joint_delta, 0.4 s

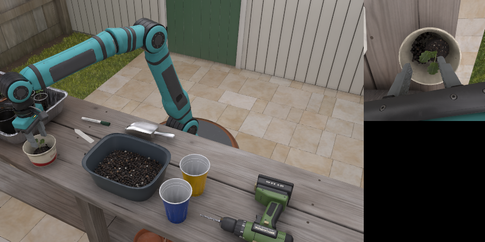R joints 19 12 82 1 89 59, 731 -231 93, -5 3 -100, 98 21 -4, 48. Camera 1334 675 922, -69 -37 -62, -46 89 -2

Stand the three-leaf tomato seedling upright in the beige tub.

R511542451529585469494
